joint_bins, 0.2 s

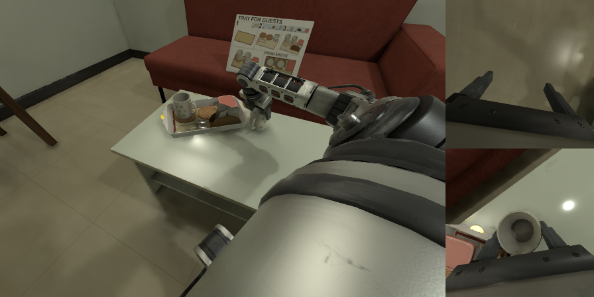R joints 21 65 -21 87 39 -95 97, 398 -573 77, -2 -47 -88, -100 4 1, 77. L joints 39 96 -40 67 97 -75 -7, 350 685 208, 25 8 -97, 34 -94 1, 107. Torso joints 31. Base. Head -45 48. Camera 96 -56 499, 47 -47 -74, -71 -71 0

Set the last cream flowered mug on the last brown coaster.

128 129 129 129 129 127 128 156 128 128 128 128 128 128 128 247 128 128 128 128 128 128
